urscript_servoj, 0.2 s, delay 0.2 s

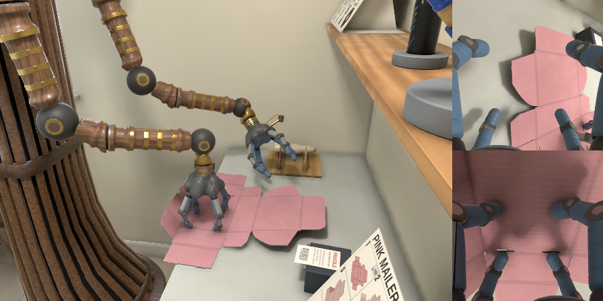R joints -3 5 -20 77 1 -82 68, 527 -69 781, 0 0 -100, 71 -71 0, 103, tips 0 -62 179, 60 -1 178, 0 61 178, -61 -1 178. L joints -33 18 65 67 39 -66 90, 749 200 876, 58 -55 -60, 44 -40 80, 149, tips 0 84 179, 84 0 179, 0 -85 179, -85 0 179. Torso joints 629. Base. Camera 804 -1079 1490, -18 90 -40, 98 19 -2
servoj([-0.0491, 0.0810, -0.3520, 1.3496, 0.0256, -1.4256, 1.1790]) # right
rq_move(121) # right
set_thumb([0.000, -0.062, 0.179]) # right
set_index([0.060, -0.001, 0.178]) # right
set_middle([0.000, 0.061, 0.178]) # right
set_ring([-0.061, -0.001, 0.178]) # right
servoj([-0.5710, 0.3143, 1.1362, 1.1727, 0.6835, -1.1488, 1.5756]) # left
rq_move(60) # left
set_thumb([0.000, 0.084, 0.179]) # left
set_index([0.084, 0.000, 0.179]) # left
set_middle([0.000, -0.085, 0.179]) # left
set_ring([-0.085, 0.000, 0.179]) # left
set_torso([0.629])
set_base([0.000, 0.000, 0.0000])

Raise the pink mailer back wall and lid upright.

servoj([-0.0494, 0.0787, -0.3523, 1.3262, 0.0233, -1.3974, 1.1795]) # right
rq_move(111) # right
set_thumb([0.000, -0.064, 0.180]) # right
set_index([0.069, 0.001, 0.180]) # right
set_middle([0.001, 0.066, 0.179]) # right
set_ring([-0.064, 0.001, 0.180]) # right
servoj([-0.4421, 0.4155, 1.1026, 0.9793, 0.6591, -1.1152, 1.4205]) # left
set_index([0.085, 0.000, 0.179]) # left
set_torso([0.628])
set_base([0.000, 0.000, -0.0003])
